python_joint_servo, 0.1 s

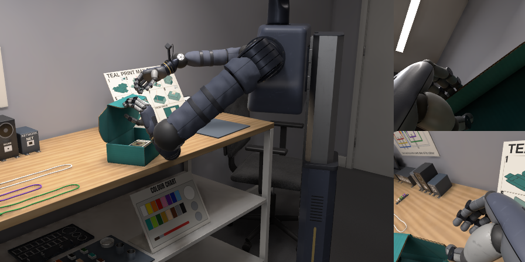R joints 66 61 -71 90 109 -30 33, 631 -216 1084, 4 82 -57, 100 -6 -1, 29, tips 15 25 124, 21 69 125, 4 69 125, -13 70 122, -27 72 109. L joints 49 23 -98 85 -88 -91 118, 577 41 1049, 99 -7 14, 14 8 -99, 34, tips 15 -25 124, 21 -74 125, 4 -72 125, -12 -71 122, -28 -72 109. Torso joints 766. Base. Camera -121 1450 1418, 28 -92 -28, -96 -29 -1
right.servo_j([1.153, 1.062, -1.241, 1.576, 1.899, -0.522, 0.579])
right.gripper.move(0.029)
right.move_thumb(0.015, 0.025, 0.124)
right.move_index(0.021, 0.069, 0.125)
right.move_middle(0.004, 0.069, 0.125)
right.move_ring(-0.013, 0.070, 0.122)
right.move_little(-0.027, 0.072, 0.109)
left.servo_j([0.860, 0.405, -1.714, 1.475, -1.541, -1.592, 2.055])
left.gripper.move(0.034)
left.move_thumb(0.015, -0.025, 0.124)
left.move_index(0.021, -0.074, 0.125)
left.move_middle(0.004, -0.072, 0.125)
left.move_ring(-0.012, -0.071, 0.122)
left.move_little(-0.028, -0.072, 0.109)
torso.move(0.766)
base.move(0.000, 0.000, 0.000)

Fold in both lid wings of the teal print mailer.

right.servo_j([1.154, 1.062, -1.242, 1.578, 1.896, -0.521, 0.583])
left.servo_j([0.832, 0.466, -1.713, 1.612, -1.527, -1.595, 1.995])
left.gripper.move(0.029)
left.move_index(0.021, -0.069, 0.126)
left.move_middle(0.004, -0.069, 0.126)
left.move_ring(-0.012, -0.068, 0.122)
left.move_little(-0.027, -0.071, 0.110)
